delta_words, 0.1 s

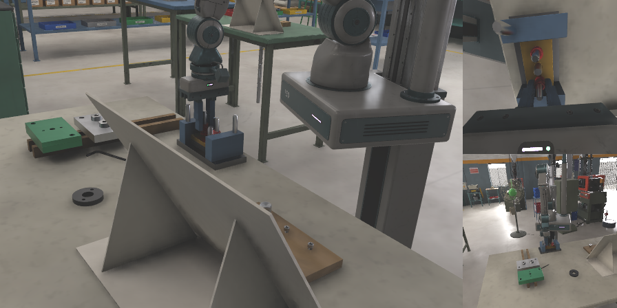R -53 407 1102, 0 100 0, -82 0 -57, 19. Base. Camera 1294, 1 40 92, 100 -3 0

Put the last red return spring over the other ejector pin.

R down 2 away 1 tipaway 0 close 19 B500500500
